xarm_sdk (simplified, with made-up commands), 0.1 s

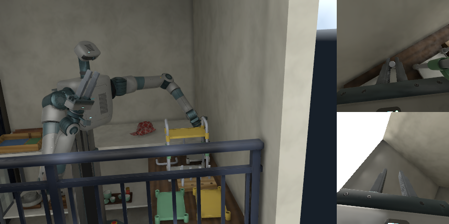R 474 -305 803, 36 34 87, -22 94 -27, 40. L 522 653 136, 47 14 -87, 29 -96 0, 15. Base. Camera 1460 -1136 972, -56 78 -27, 82 57 -5
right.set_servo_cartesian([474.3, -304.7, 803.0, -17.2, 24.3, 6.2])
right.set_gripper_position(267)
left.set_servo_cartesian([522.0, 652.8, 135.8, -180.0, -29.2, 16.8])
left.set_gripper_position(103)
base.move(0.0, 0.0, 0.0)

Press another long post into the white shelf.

right.set_servo_cartesian([475.8, -303.2, 803.3, -17.3, 24.3, 6.1])
left.set_servo_cartesian([521.1, 652.0, 123.2, -180.2, -28.5, 16.9])
left.set_gripper_position(0)
base.move(0.1, 0.1, 0.0)
